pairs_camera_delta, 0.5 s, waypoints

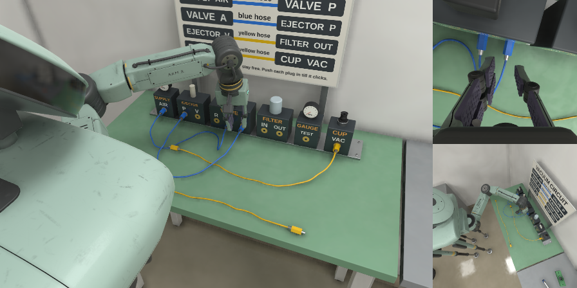R 62 -67 1015, 15 62 77, 97 4 -23, 29. Base. Camera 699, -6 -76 -65

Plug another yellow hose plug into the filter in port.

position x=-73 y=+19 z=-24 rotation rx=+6.2 ry=-14.6 rz=-28.1
